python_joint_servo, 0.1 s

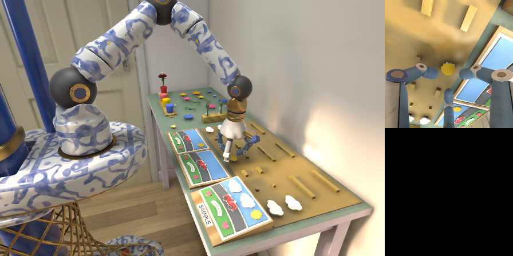R joints -24 51 -40 105 52 47 144, 508 -27 17, -3 9 -100, -98 17 5, 42, tips 0 -29 133, 25 15 133, -25 14 133. Torso joints 528. Base. Camera 191 -660 470, 25 86 -44, 96 -29 -3
arm.servo_j([-0.416, 0.897, -0.698, 1.833, 0.904, 0.828, 2.511])
arm.gripper.move(0.042)
arm.move_thumb(0.000, -0.029, 0.133)
arm.move_index(0.025, 0.015, 0.133)
arm.move_middle(-0.025, 0.014, 0.133)
torso.move(0.528)
base.move(0.000, 0.000, 0.000)

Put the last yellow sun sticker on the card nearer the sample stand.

arm.servo_j([-0.400, 0.914, -0.685, 1.820, 0.913, 0.832, 2.504])
arm.move_index(0.024, 0.014, 0.133)
